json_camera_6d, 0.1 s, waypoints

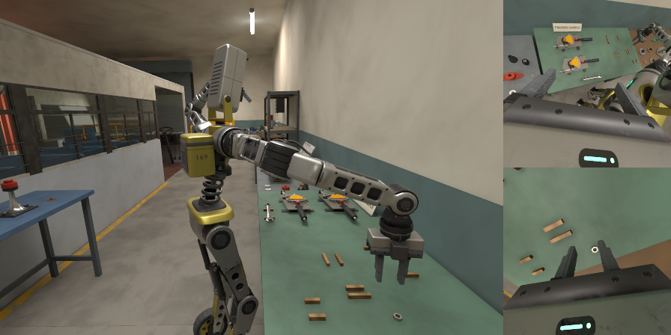R 348 276 612, 4 97 24, 98 2 -21, 40. L -40 -377 1318, 61 75 -24, -45 7 -89, 110. Base. Camera 495, -2 -98 -22
{"right": {"position": [0.348, 0.276, 0.612], "rotation": [0.207, -0.239, 0.949, 0.978, 0.015, -0.209], "gripper": 0.040}, "left": {"position": [-0.040, -0.377, 1.318], "rotation": [0.655, -0.652, -0.383, -0.449, 0.073, -0.891], "gripper": 0.110}, "base": [0.000, 0.000, 0.000]}

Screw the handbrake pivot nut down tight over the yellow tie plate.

{"right": {"position": [0.353, 0.293, 0.580], "rotation": [0.204, -0.229, 0.952, 0.978, 0.016, -0.206], "gripper": 0.040}, "left": {"position": [-0.039, -0.378, 1.317], "rotation": [0.655, -0.651, -0.384, -0.449, 0.073, -0.891], "gripper": 0.110}, "base": [0.000, 0.000, 0.000]}
